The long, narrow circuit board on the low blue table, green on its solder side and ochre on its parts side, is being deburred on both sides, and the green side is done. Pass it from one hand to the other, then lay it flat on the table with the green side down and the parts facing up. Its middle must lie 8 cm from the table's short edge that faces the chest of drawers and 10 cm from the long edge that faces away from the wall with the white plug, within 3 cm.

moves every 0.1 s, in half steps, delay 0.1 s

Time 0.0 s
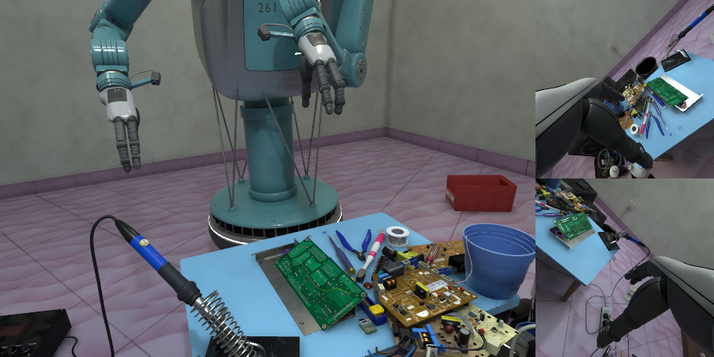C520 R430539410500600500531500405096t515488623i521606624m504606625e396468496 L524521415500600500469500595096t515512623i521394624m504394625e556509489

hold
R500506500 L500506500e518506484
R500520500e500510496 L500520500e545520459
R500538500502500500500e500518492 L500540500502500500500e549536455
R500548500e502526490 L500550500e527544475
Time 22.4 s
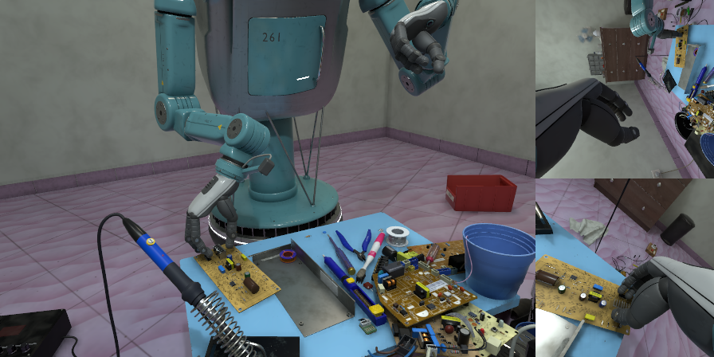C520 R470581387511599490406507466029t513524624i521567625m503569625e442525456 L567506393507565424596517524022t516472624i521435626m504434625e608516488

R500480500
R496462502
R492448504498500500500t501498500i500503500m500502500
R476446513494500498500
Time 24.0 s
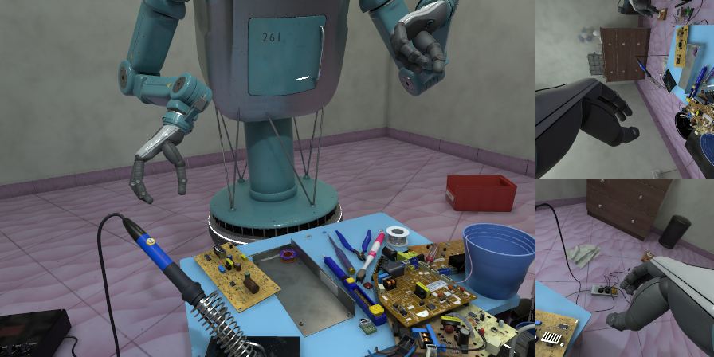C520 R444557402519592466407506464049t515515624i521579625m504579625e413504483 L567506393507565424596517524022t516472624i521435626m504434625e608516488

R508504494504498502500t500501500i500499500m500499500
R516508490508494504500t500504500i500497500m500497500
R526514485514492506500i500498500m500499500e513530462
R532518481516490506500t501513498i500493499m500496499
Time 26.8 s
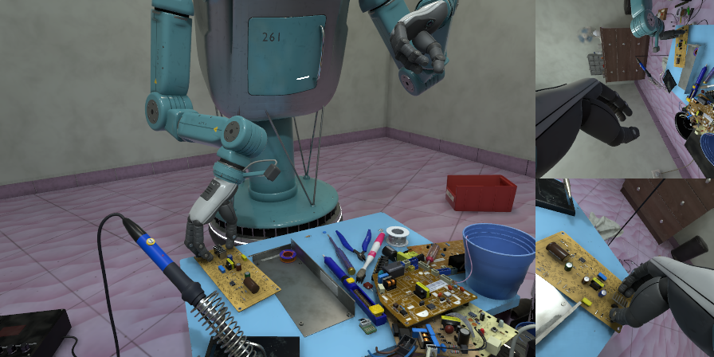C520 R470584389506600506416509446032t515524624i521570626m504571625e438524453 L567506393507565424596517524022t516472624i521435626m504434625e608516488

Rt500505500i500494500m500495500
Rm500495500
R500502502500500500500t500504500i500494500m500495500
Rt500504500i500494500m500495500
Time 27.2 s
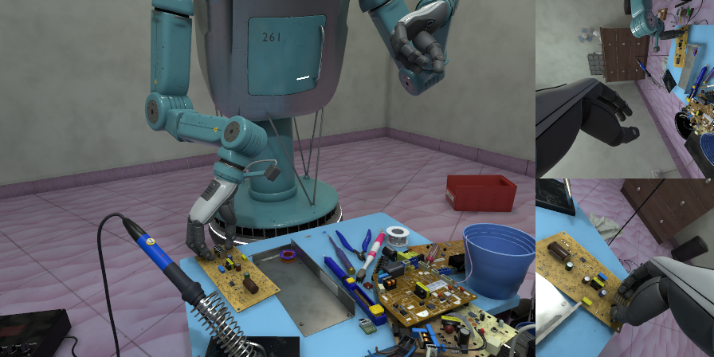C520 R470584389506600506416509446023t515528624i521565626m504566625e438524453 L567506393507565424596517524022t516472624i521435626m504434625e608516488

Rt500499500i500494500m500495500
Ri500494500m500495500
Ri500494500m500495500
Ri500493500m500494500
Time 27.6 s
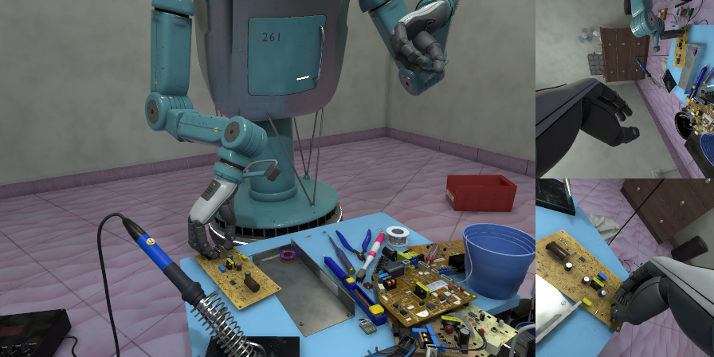C520 R470584389506600506416508446017t515528624i521559626m504561626e438524453 L567506393507565424596517524022t516472624i521435626m504434625e608516488

Ri500498499m500494499
Ri500500499m500494500
Rt501502500i500496499m500499500
Rt501509498i500492498m500499499
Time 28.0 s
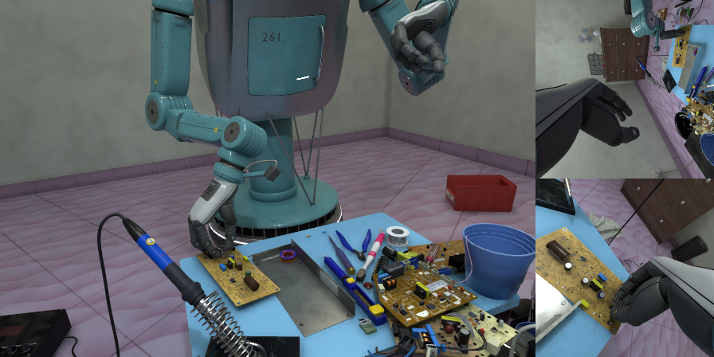C520 R470584389506600506416509446013t515526624i521555625m504554626e438524453 L567506393507565424596517524022t516472624i521435626m504434625e608516488

Rt501515497i499489497m500498498
Rt501518495i499489495m500496497
hold
Rt502517495i499488495m500495498
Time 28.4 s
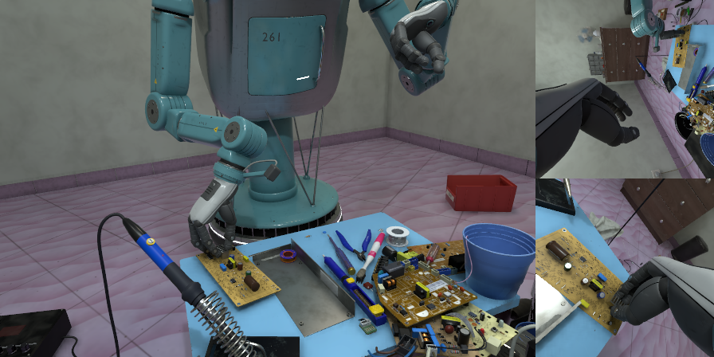C520 R470584389506600506416509446010t515528624i522553625m504554625e438524453 L567506393507565424596517524022t516472624i521435626m504434625e608516488

hold
hold
R500500498500502500500
R500500498500504500500
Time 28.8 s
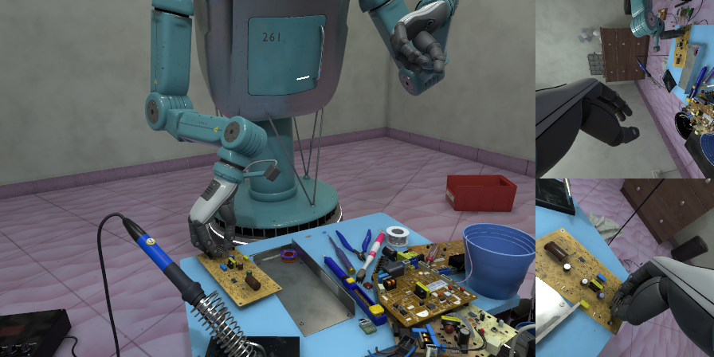C520 R470584389506600506416508446010t515529624i522553626m504553625e438524453 L567506393507565424596517524022t516472624i521435626m504434625e608516488

R500500498500508500500
R502502498500512500500
R502502496500514500500
R502500496500516500500e514504490
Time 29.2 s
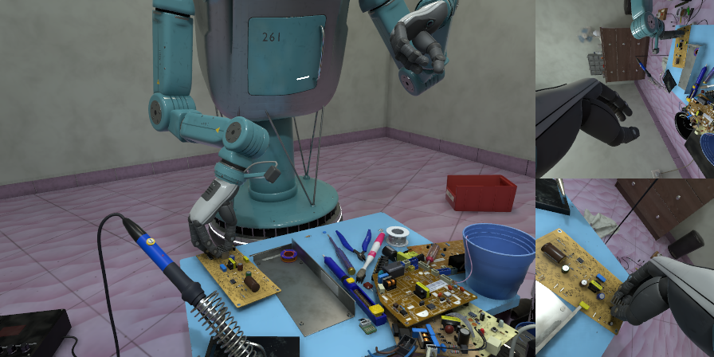C520 R470584388507600506413508452010t514528624i522552625m504554625e440524453 L567506393507565424596517524022t516472624i521435626m504434625e608516488

R502500496500518500500
R502502496500518500500
R500502498500516500500
R500500498500514500500
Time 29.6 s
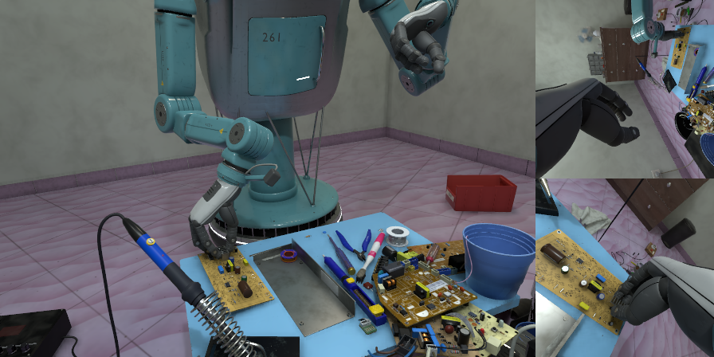C520 R471584388507600505407509463010t514528624i522552625m504554625e444525451 L567506393507565424596517524022t516472624i521435626m504434625e608516488

R500500498500510500500
R500502498500506500500
hold
hold
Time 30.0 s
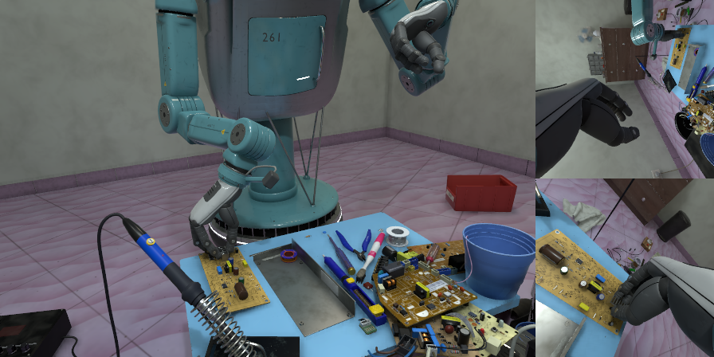C520 R471584387508600504405509469010t514528624i522552625m504554625e446525451 L567506393507565424596517524022t516472624i521435626m504434625e608516488

R498502498500500498500
R498504498502500494500
R496504498502500492500
R496504500502500492500t503514497i498491497m500497499
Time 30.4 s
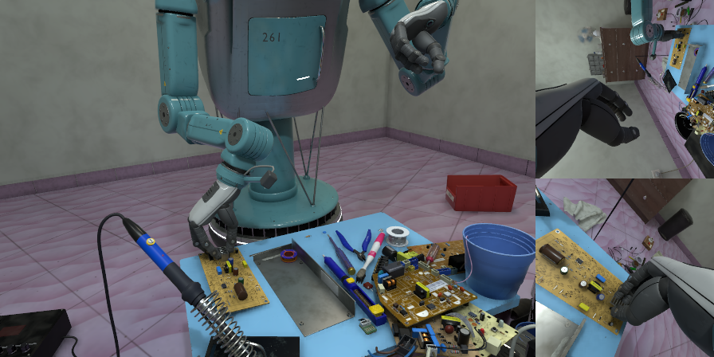C520 R471584387510599505405511470010t514528624i522552625m504553625e446525451 L567506393507565424596517524022t516472624i521435626m504434625e608516488

R498504500t501505499i499497499m500499500
Rt500500499i500501500m500501500
Rt500500499i501502500m500502500
Rt500499500i501503500m500503500
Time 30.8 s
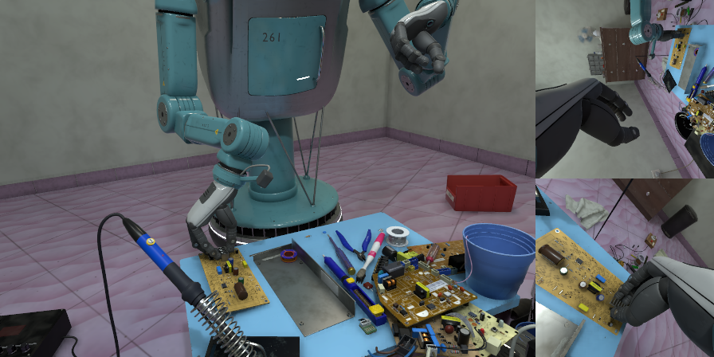C520 R470584387513599506406514470013t514525624i522552625m504554625e445525451 L567506393507565424596517524022t516472624i521435626m504434625e608516488

Rt500499500i501504500m500503500
Rt501496500i500509500m500508500
Rt501494500i500519501m500512501
Rt501496500i499520500
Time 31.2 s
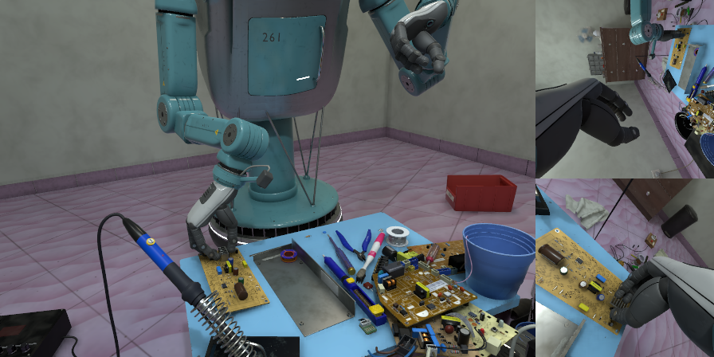C520 R470584387513599506406514470023t514521624i522558624m504561624e445525451 L567506393507565424596517524022t516472624i521435626m504434625e608516488

Rt501500500i499519500m500509501
Rt501503500i499514500m500507500
R498494500t501505500i499506501m500505501
R498482500i500499501m500502501
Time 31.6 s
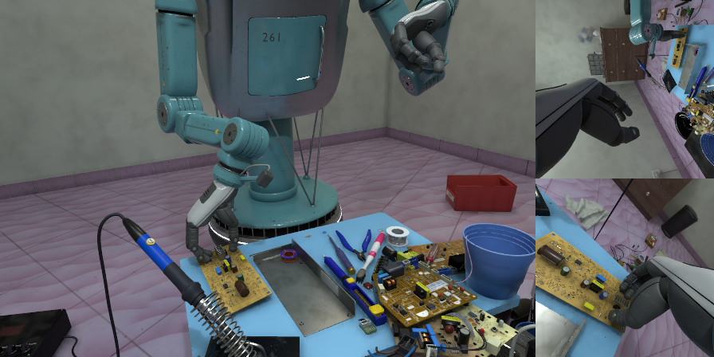C520 R470584387513599506406514470035t515521624i521576624m504568624e445525451 L567506393507565424596517524022t516472624i521435626m504434625e608516488

R498462502t500503500i500497501
R492448506498500498500t500499500i501496500m500501500
R476446515494500498500t500499500i500501500e463492521
R457450525488500496500t500495500i500500501m500504500
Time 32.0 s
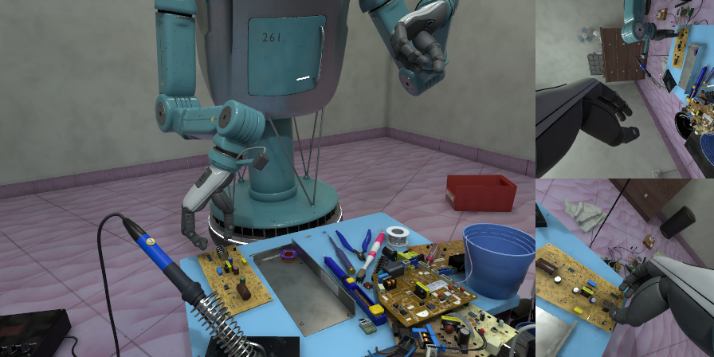C520 R469575388514599505406515469032t515524624i521573625m504570625e444525452 L567506393507565424596517524022t516472624i521435626m504434625e608516488

R447460533486500496500t500496500i500500501
R443470535484500496500t500496500i500501500m500503500
R441474537484500496500t500496500i500502500m500503500
R441474537484500496500t500498500i500502500m500502500
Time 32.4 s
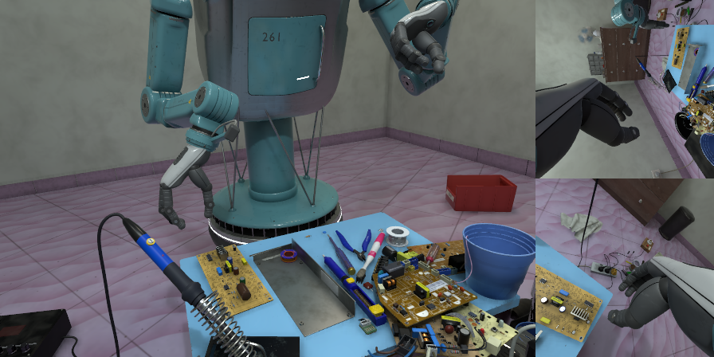C520 R458567395517598494406514468039t515520624i521574626m504574626e431521463 L567506393507565424596517524022t516472624i521435626m504434625e608516488

R445474535486500496500t500496500i500504500m500504500
R449476531486500496500t500498500i500502500m500502500e445452553
R461482523490500498500t500496500i500503500m500503500e457460539
R476490515494500498500m500502500e473472525
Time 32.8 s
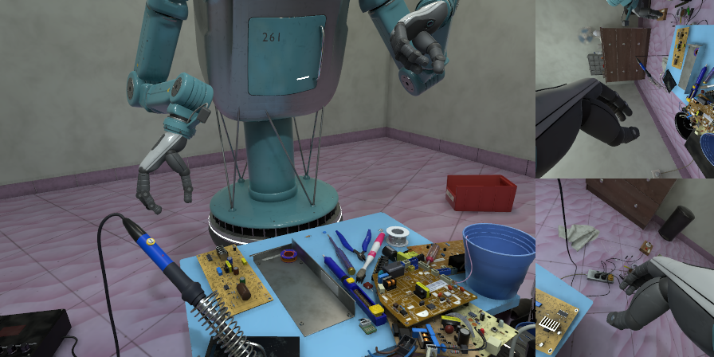C520 R446561402521596483407514466047t515516624i521578626m504578626e417510478 L567506393507565424596517524022t516472624i521435626m504434625e608516488

R490494508t500498500
hold
R500500500
hold
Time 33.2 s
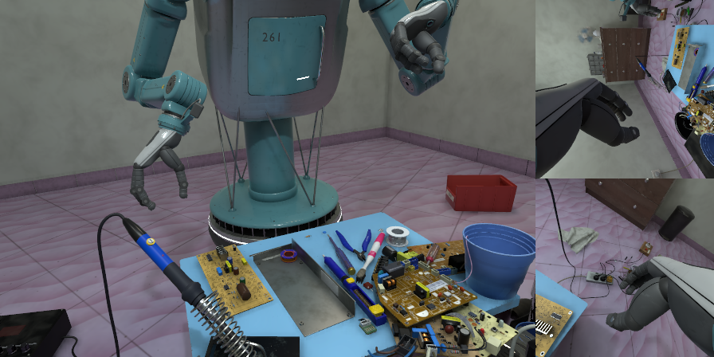C520 R444560403521596482407514466050t515514624i521579626m504579626e415508480 L567506393507565424596517524022t516472624i521435626m504434625e608516488

hold
hold
hold
hold
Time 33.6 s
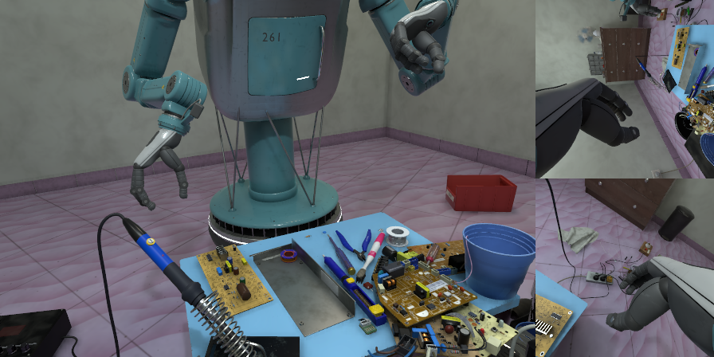C520 R444561403521596482407514466050t515514624i521579626m504579626e415508480 L567506393507565424596517524022t516472624i521435626m504434625e608516488

hold
hold
hold
hold
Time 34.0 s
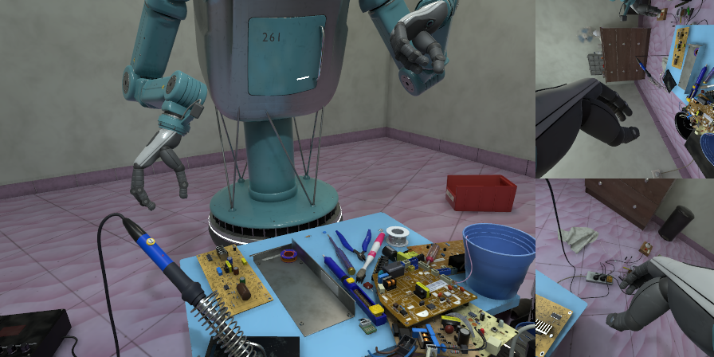C520 R444561403521596482407514466050t515514624i521579626m504579626e415508480 L567506393507565424596517524022t516472624i521435626m504434625e608516488

done
